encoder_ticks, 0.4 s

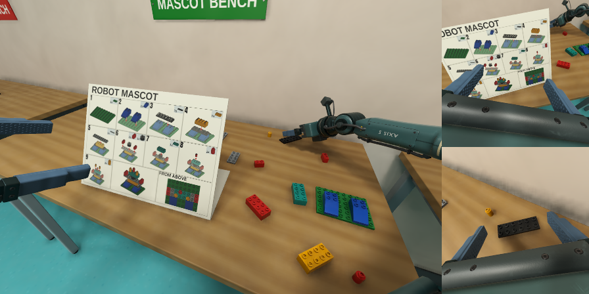R joints 93 73 -108 77 -82 19 -4, 625 -508 56, 83 7 -55, 8 -100 0, 110. L joints 45 46 -7 139 -102 81 0, 404 139 255, 61 -67 -42, -79 -54 -28, 110. Torso joints 248. Base. Camera 114 -27 414, 79 -25 -57, -30 -95 0
3105,2875,825,2920,1116,2269,2000,110,2561,2571,1963,3625,884,2972,2044,110,248,0,0,2048

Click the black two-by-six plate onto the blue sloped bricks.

3032,2831,866,2851,1236,2248,1865,110,2560,2571,1964,3625,884,2972,2044,110,248,0,0,2048
